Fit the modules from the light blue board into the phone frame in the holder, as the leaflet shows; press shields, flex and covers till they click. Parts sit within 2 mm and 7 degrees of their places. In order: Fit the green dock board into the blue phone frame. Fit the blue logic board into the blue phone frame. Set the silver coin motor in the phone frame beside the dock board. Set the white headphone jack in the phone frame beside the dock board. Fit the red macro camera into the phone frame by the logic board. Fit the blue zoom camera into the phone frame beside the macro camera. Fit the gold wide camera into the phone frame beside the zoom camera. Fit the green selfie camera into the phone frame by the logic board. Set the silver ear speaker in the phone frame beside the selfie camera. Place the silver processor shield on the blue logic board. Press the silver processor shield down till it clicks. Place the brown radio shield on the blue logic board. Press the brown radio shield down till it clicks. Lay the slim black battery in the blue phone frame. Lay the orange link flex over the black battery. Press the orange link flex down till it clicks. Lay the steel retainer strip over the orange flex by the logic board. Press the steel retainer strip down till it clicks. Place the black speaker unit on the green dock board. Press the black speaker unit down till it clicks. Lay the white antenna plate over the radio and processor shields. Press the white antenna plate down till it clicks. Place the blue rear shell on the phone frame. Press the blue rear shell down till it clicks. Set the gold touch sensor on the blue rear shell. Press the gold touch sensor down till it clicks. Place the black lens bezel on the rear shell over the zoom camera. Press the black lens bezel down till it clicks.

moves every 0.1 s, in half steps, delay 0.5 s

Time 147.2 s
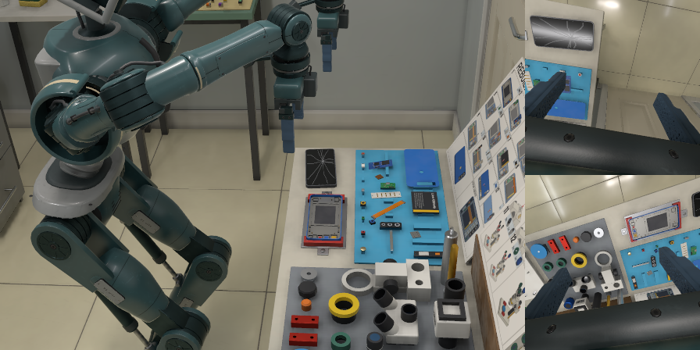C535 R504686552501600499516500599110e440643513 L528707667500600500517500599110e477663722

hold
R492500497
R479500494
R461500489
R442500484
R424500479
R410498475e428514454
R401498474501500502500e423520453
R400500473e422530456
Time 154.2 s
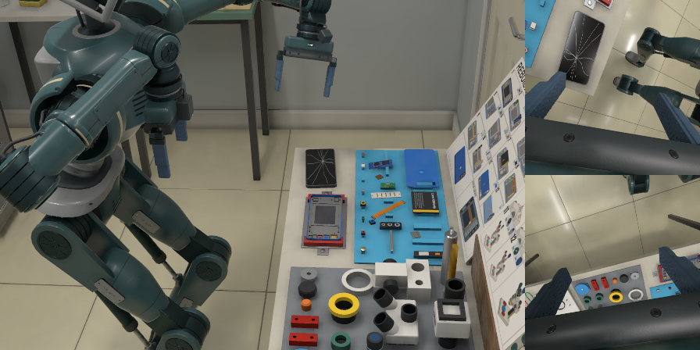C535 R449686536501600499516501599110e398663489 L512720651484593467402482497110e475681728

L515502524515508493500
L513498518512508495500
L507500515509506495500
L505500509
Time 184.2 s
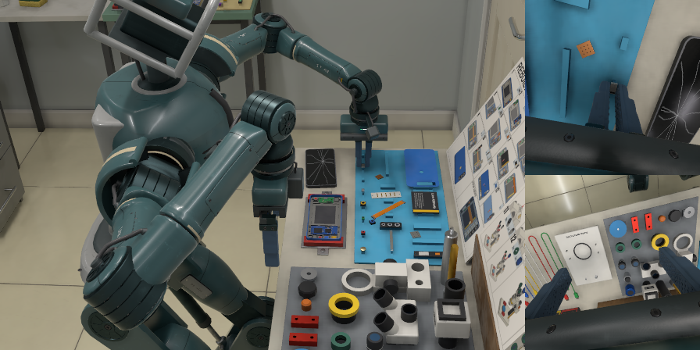C535 R495686475501600499510501599110e447663426 L547761631501600499401501511009e491694682

L500492500
L499484498
L494480490
L487480479
L480484464
L474490451
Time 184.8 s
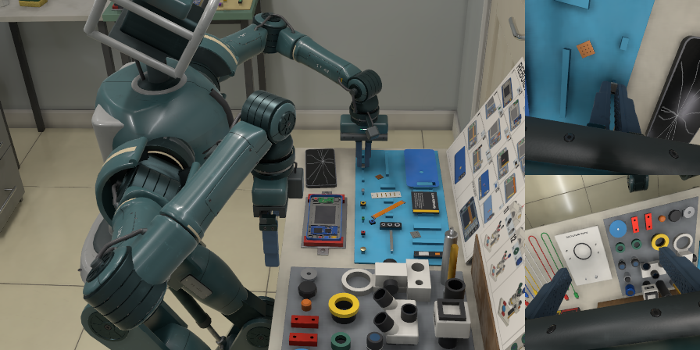C535 R495686475501600499510501599110e447663426 L546761631500600499401501511007e491694682

L466494439
L460498429
L456502424e534510476
L457504426e537508473
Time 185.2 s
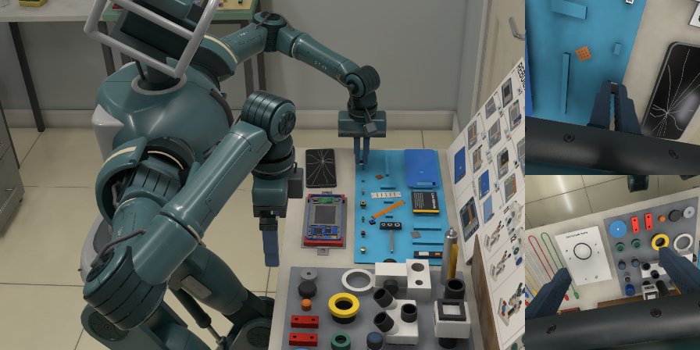C535 R495686476501600499510501599110e447663426 L544757627501600499401501511007e492693682

L462504435
L470508447
L477510461
L483510475500502500500
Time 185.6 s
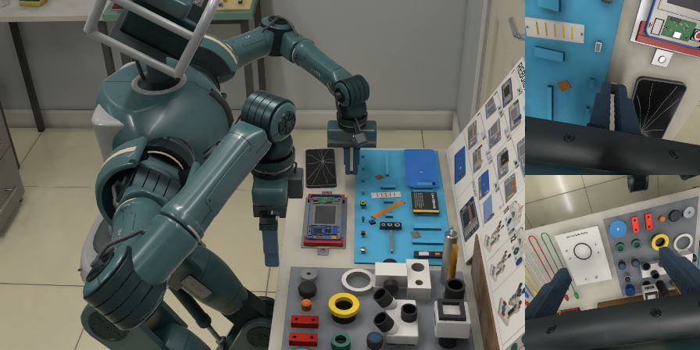C535 R495686475501600499510501599110e447663426 L537756614500600499401501511007e496695679

L491506487
hold
hold
hold
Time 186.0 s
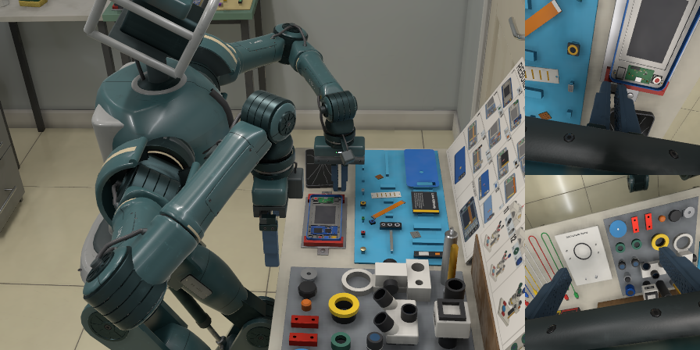C535 R495686475501600499510501599110e447663426 L528758600500600499401500510007e505698672

hold
L500504500
L500508500500498500500
L500508500
L502506499
hold
L500500500
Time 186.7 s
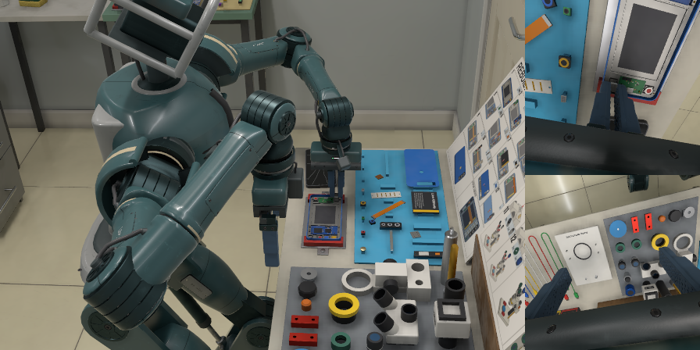C535 R495686475501600499510501599110e447663426 L527758598500600499401500511007e505699671

hold
hold
L500500500500500500505
hold
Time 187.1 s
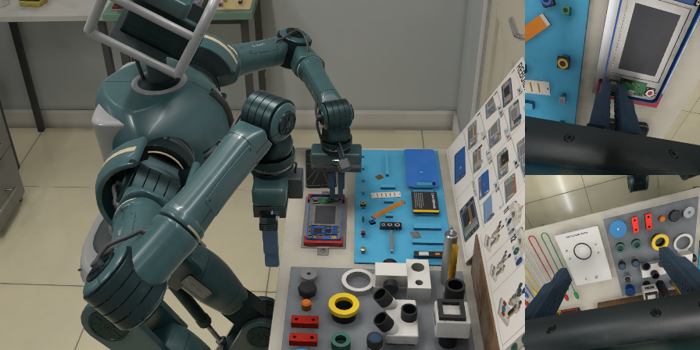C535 R495686475501600499510501599110e447663426 L527760598500600499401500510007e505700671

hold
hold
L500498500
L500492500
L502486499
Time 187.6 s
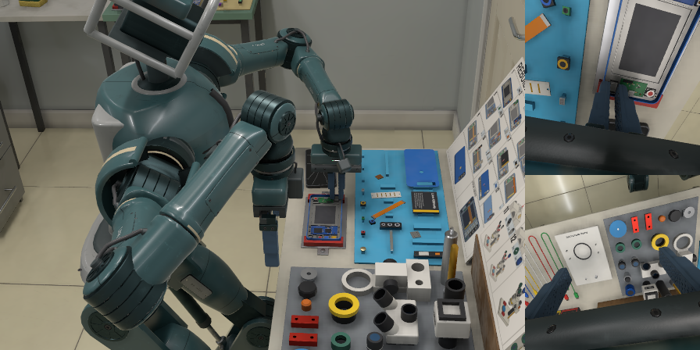C535 R495686475501600499510501599110e447663426 L527760598500600499401500510012e505700671

L505484488
L509486474500500500504
L516488454
L523492438
L530498421
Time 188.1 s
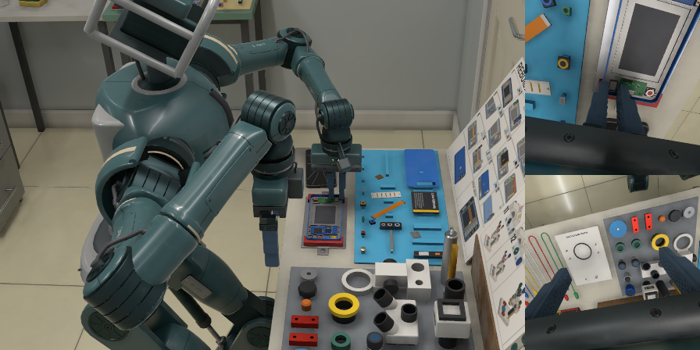C535 R495686475501600499510501599110e447663426 L527759598500600499401500511012e505699671

L534502410
L530506416
L526510430
L521512450
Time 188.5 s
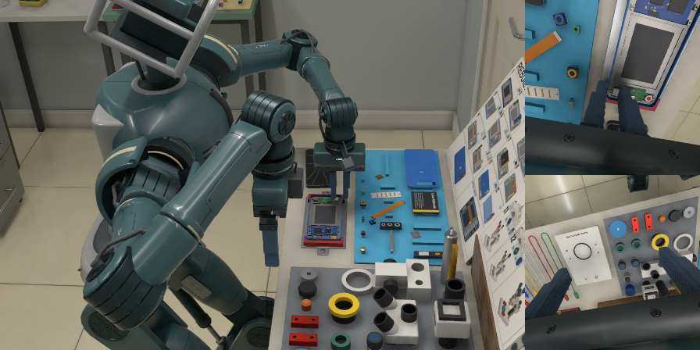C535 R495686476501600499510501599110e447663426 L529756592500600499401500510016e510700666

L512510468
L505506485
hold
L500502500
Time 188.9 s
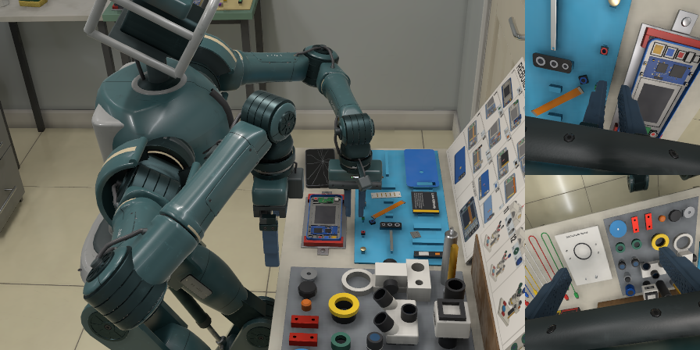C535 R495686475501600499510501599110e448663426 L537757572500600499401500510016e523703645

hold
hold
hold
L500508500
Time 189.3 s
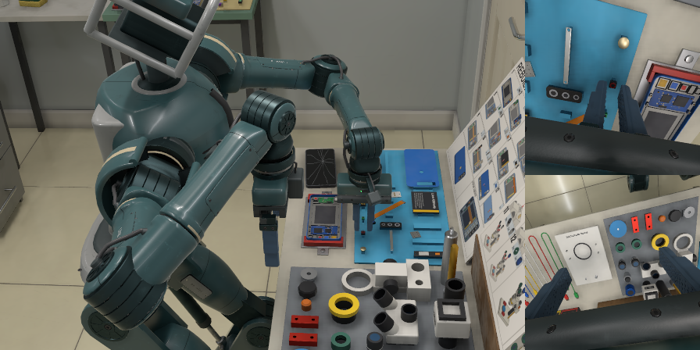C535 R495686475501600499510501599110e447663426 L539758566500600499401500510016e524704641

L499514498
L499512498
L500508500
hold
hold
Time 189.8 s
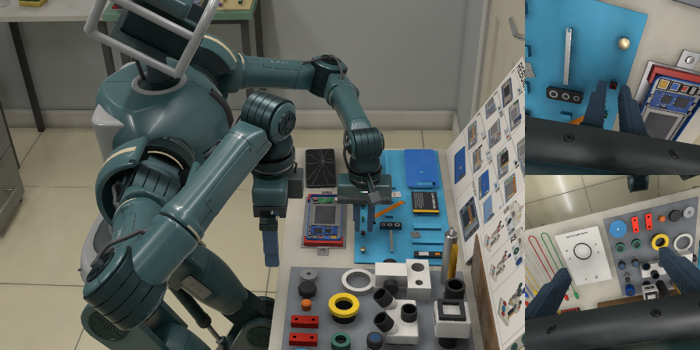C535 R495686475501600499510501599110e447663426 L539759566500600499401500510016e524704641

L500500500500500500497
L500500500500500500496
hold
L500500500500500500497
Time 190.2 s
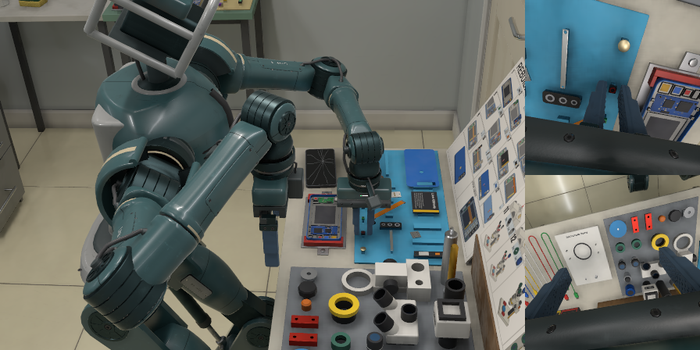C535 R495686475501600499510501599110e447663426 L539761566500600499401500510016e524705641

hold
L500500500500500500497
hold
hold
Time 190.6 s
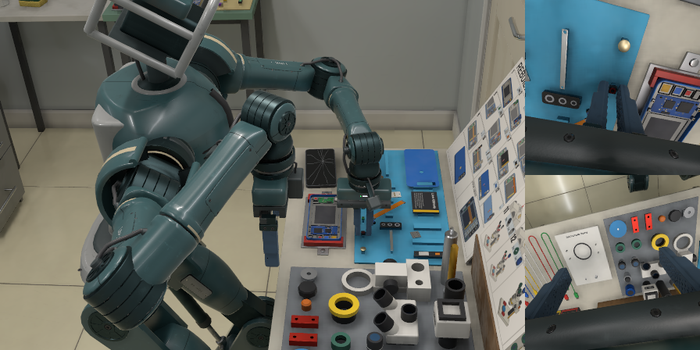C535 R495686475501600499510501599110e447663426 L539761566500600499401500510012e524705641

hold
hold
L500492500
L497482500
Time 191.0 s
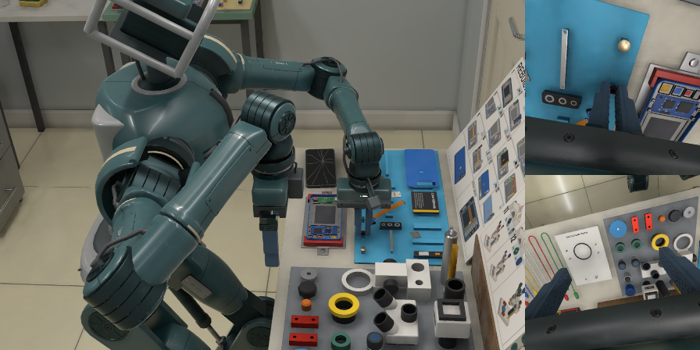C535 R495686475501600499510501599110e447663426 L539761566500600499401500510008e524705641

L486480499
L472482498
L451486498
L434490496
L425500496
L431506496
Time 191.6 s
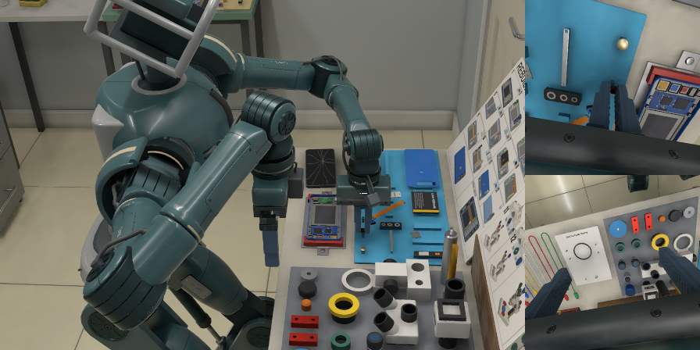C535 R495686475501600499510501599110e447663426 L538759566500600499401500510008e524705641

L445510497e500506494
L461510497
L480506499
hold
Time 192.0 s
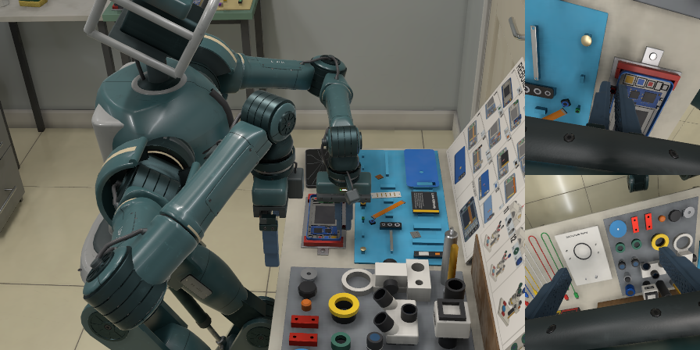C535 R495686475501600499510501599110e447663426 L526756565500600499401500510008e524705641

hold
hold
hold
L500506500
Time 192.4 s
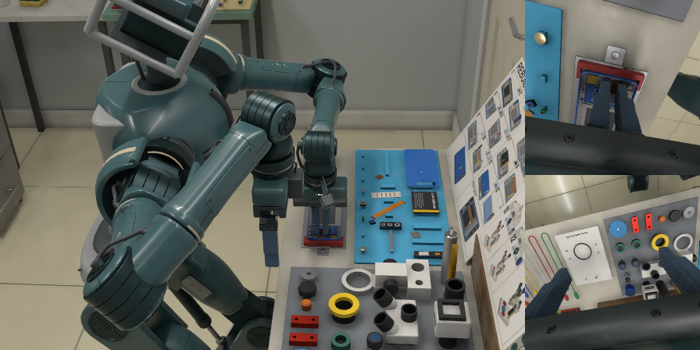C535 R495686475501600499510501599110e447663426 L515758565500600499401500510008e524707640

L500510500
L500510500
L500508500
L500506500
L500506500
hold
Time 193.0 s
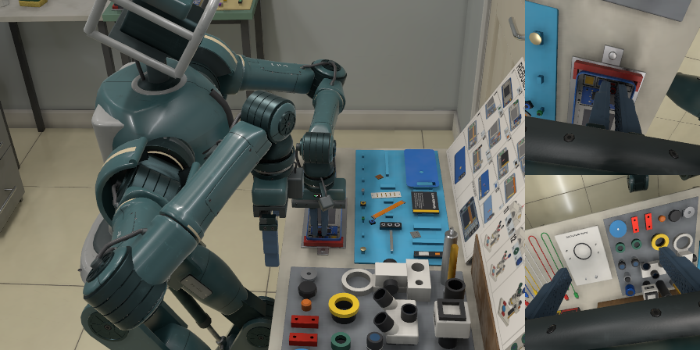C535 R495686475501600499510501599110e447663426 L515759565500600499401500510008e524707640

hold
hold
L500500500500500500505
hold
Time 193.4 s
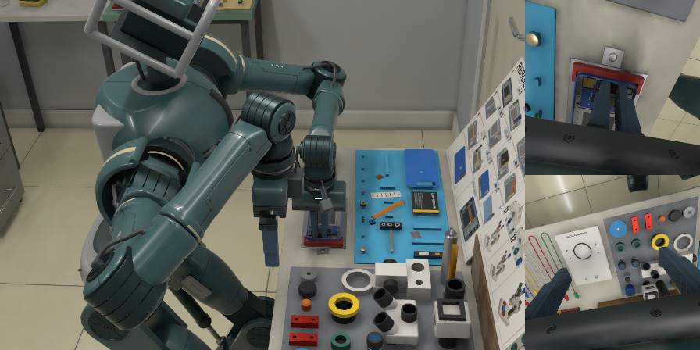C535 R495686475501600499510501599110e447663426 L515761565500600499401500510008e523708640

hold
hold
L500496500
L500488500
L507482502500496500500
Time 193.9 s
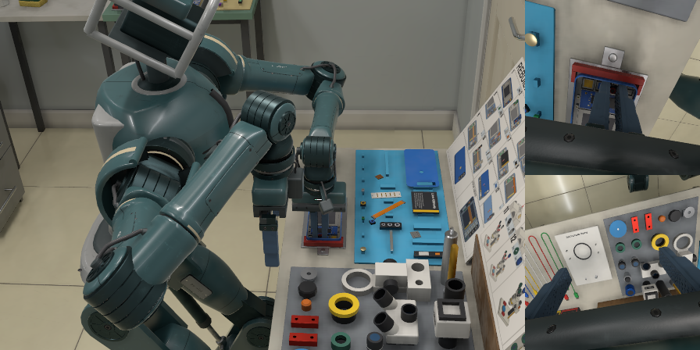C535 R495686475501600499510501599110e447663426 L515761565500600499401500510013e523708640

L518484506500486500500
L533488514500474500509
L550490521500462500500
L566494528500450500500
L581500533500440500500
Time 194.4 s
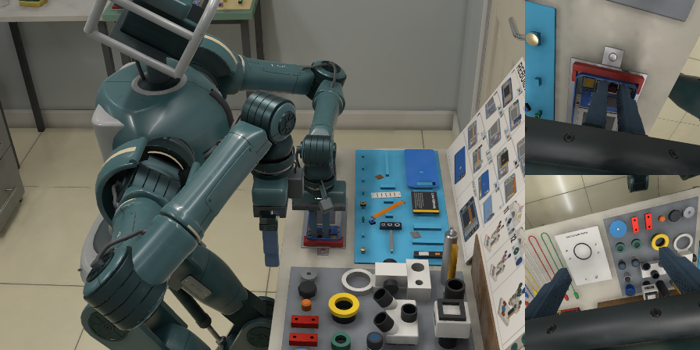C535 R495686475501600499510501599110e447663426 L516759565500600499401500510013e524707641

L581504533500438500500
L571508531500446500500
L555510524499458498500
L540510516500470497500
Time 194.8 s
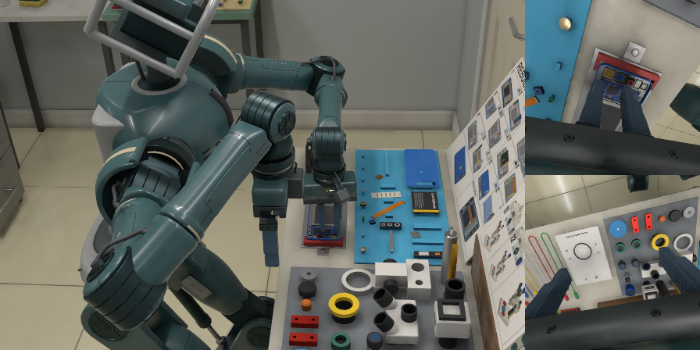C535 R495686475501600499510501599110e447663426 L524757568500600499401499487022e522705645

L523508509502482499500
hold
hold
hold
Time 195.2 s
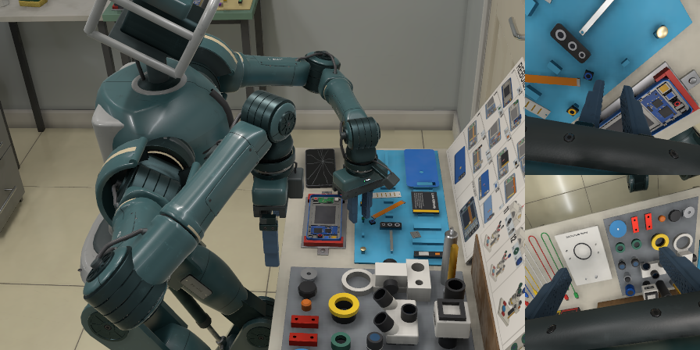C535 R495686475501600499510501599110e447663426 L541758575499600499416499446022e520705649

L500500500
hold
hold
L500508500
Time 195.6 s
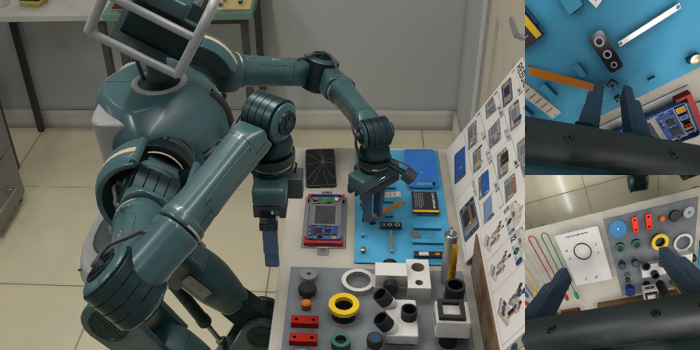C535 R495686475501600499510501599110e447663426 L545759577500600499423499437022e520705649

L500514500499498498500
L500516500
L500512500500498500500
L502508499
L500506500
hold
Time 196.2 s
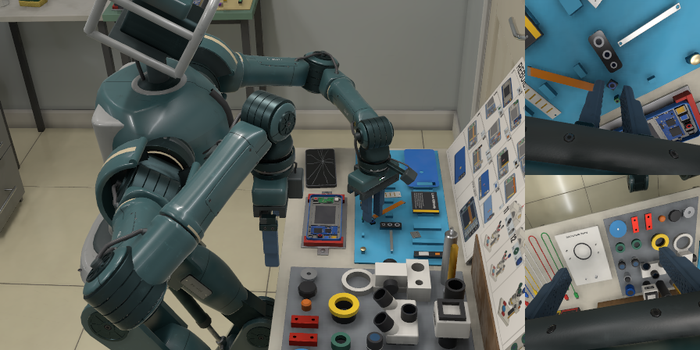C535 R495686475501600499510501599110e447663426 L545760577500600499422499437022e520706649

L500500500
hold
hold
L500500500500500500497
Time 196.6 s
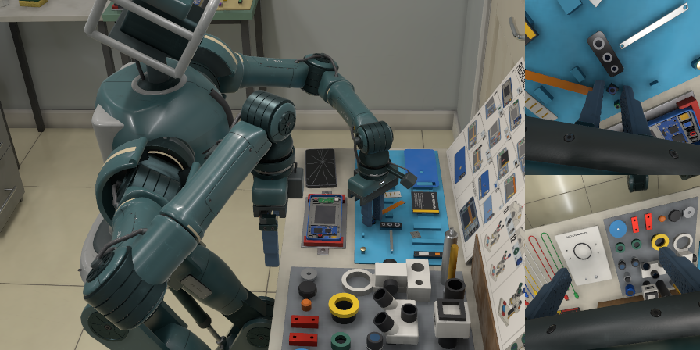C535 R495686475501600499510501599110e447663426 L545762577500600499423499436022e520707649

hold
L500500500500500500497
hold
L500500500500500500497
hold
L500500500500500500497
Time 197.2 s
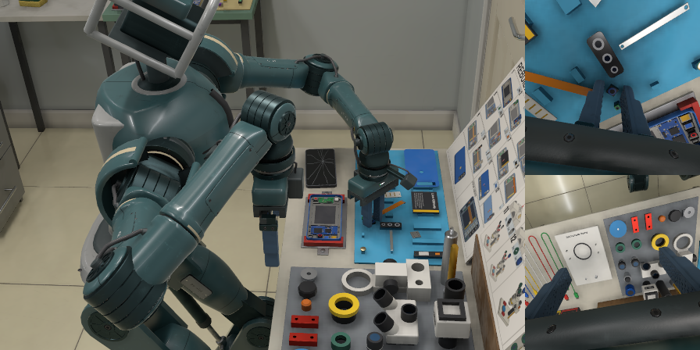C535 R495686475501600499510501599110e447663426 L545763577500600499423499436019e520707649

hold
hold
hold
hold
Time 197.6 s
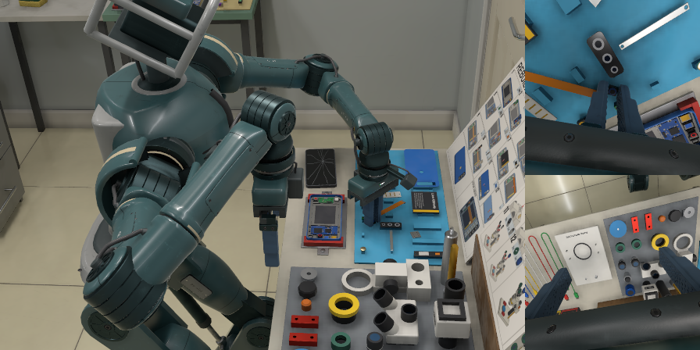C535 R495686475501600499510501599110e447663426 L545763577500600499423499436013e520707649

hold
L500494500
L500488500
L500482500
L499480498
L490480495498508501500
L478482490500518500500
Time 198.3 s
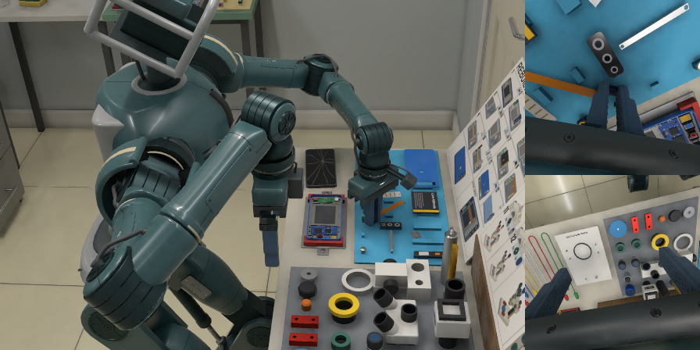C535 R495686475501600499510501599110e447663426 L545763577500600499423499436011e520707649

L463486482500530500500
L448490473500542500500
L436496468501554502500
L427500465501560502500
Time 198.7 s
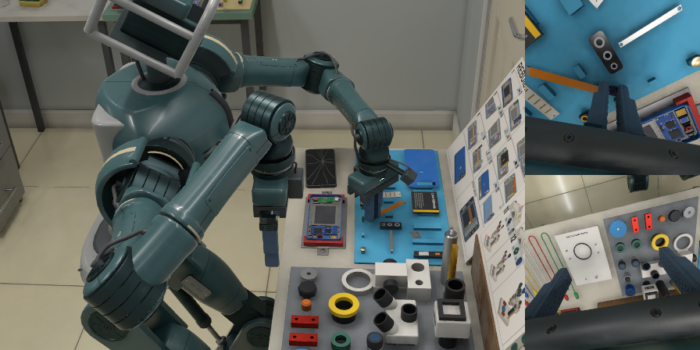C535 R495686475501600499510501599110e447663426 L545759577501600499423500436011e520706649

L432504467500556500500
L441508472500548500500
L456510480500534500500
L471510488500522500500
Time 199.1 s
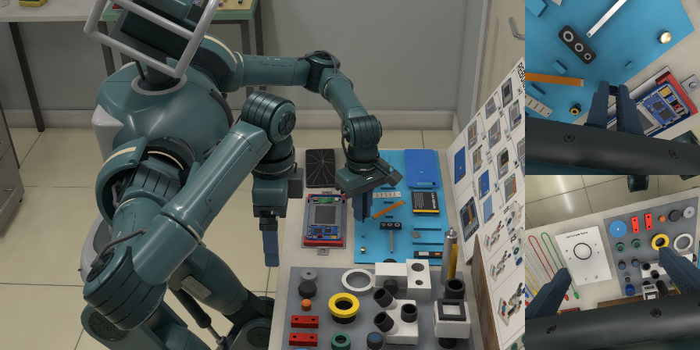C535 R495686475501600499510501599110e447663426 L537756573500600498411500455011e521705648

L486506493498512501500
hold
hold
hold
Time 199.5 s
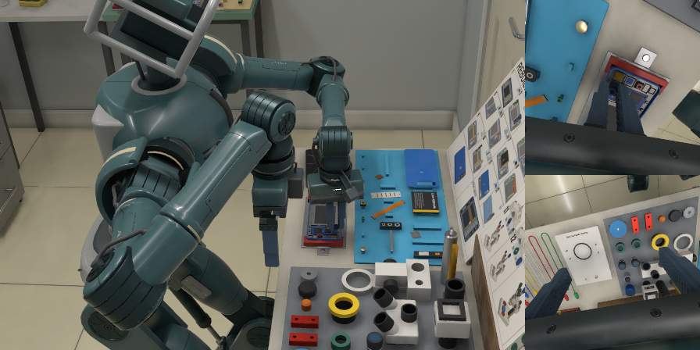C535 R495686475501600499510501599110e448663426 L523757566500600499400500495011e523706642

hold
L500506500500504500500
L500510500500508500500
L500508500500506500500
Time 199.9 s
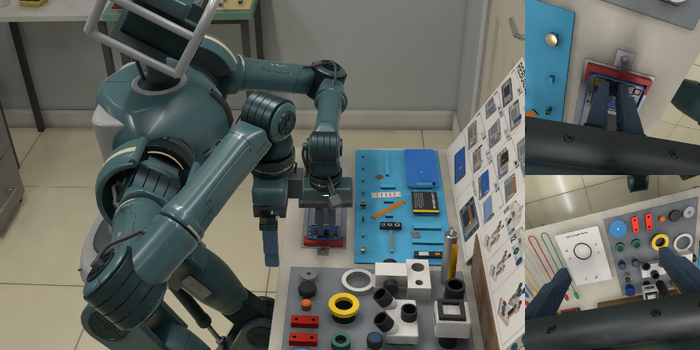C535 R495686475501600499510501599110e448663426 L519758564500600498400500506011e524707640

L500504500
L500502500
hold
hold
L500500500500500500505
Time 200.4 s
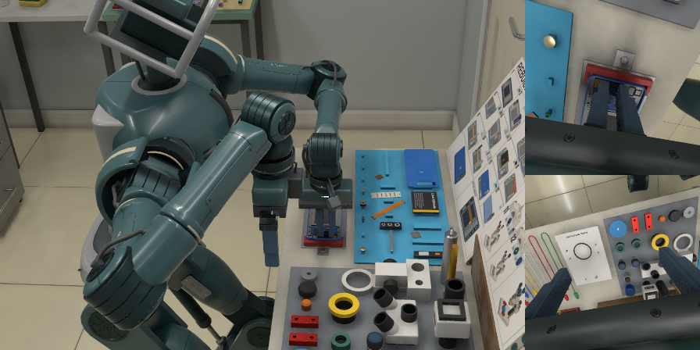C535 R495686475501600499510501599110e447663426 L519759564500600498400500509011e524707640

hold
hold
hold
L500496500
L500488500
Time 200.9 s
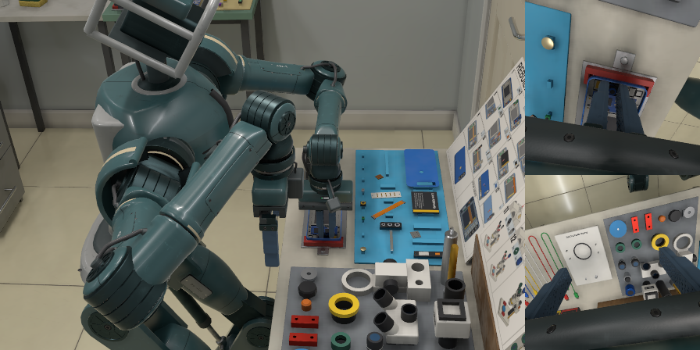C535 R495686475501600499510501599110e447663426 L519760564500600498400500510011e523708640

L504484505
L510484512
L520488523501502502504
L529492536
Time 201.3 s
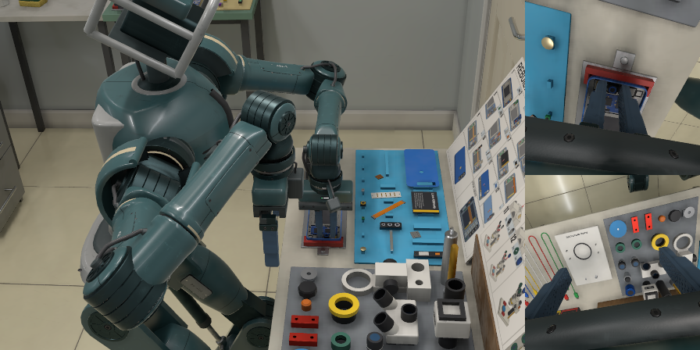C535 R495686475501600499510501599110e447663426 L519760564500600498400500510016e523708640

L539494548500500500500
L547496557
L551500562
L552502563
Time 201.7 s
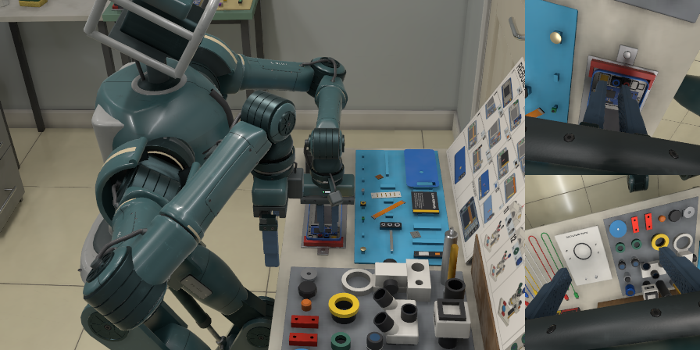C535 R495686475501600499510501599110e447663426 L521756567499600499401500510020e523705643

L548504559
L542508551
L532512541
L523514530
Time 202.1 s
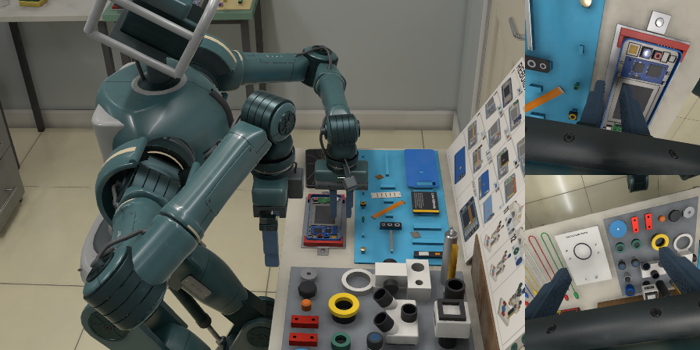C535 R495686475501600499510501599110e447663426 L531756579500600498401500510020e519702654

L513510518
L504504507
hold
hold
